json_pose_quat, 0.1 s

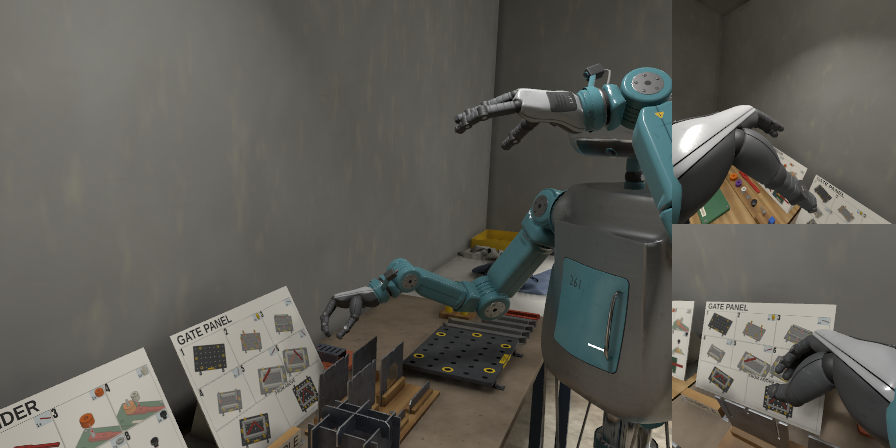R 586 -292 197, 51 50 -70, 75 -66 8, 18, tips 15 31 125, 21 63 125, 4 63 125. L 459 149 671, 47 -73 -49, -88 -36 -30, 96, tips 15 12 123, 21 -106 124, 4 -106 125. Camera 915 992 686, -25 -95 -17, -97 25 1
{"right": {"position": [0.586, -0.292, 0.197], "rotation": [0.126, -0.834, -0.395, -0.365], "gripper": 0.018, "thumb": [0.015, 0.031, 0.125], "index": [0.021, 0.063, 0.125], "middle": [0.004, 0.063, 0.125]}, "left": {"position": [0.459, 0.149, 0.671], "rotation": [0.160, 0.673, -0.541, 0.478], "gripper": 0.096, "thumb": [0.015, 0.012, 0.123], "index": [0.021, -0.106, 0.124], "middle": [0.004, -0.106, 0.125]}}

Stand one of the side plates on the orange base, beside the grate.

{"right": {"position": [0.592, -0.263, 0.190], "rotation": [0.137, -0.835, -0.340, -0.410], "thumb": [0.015, 0.030, 0.125], "index": [0.021, 0.064, 0.125]}, "left": {"rotation": [0.159, 0.674, -0.540, 0.478]}}
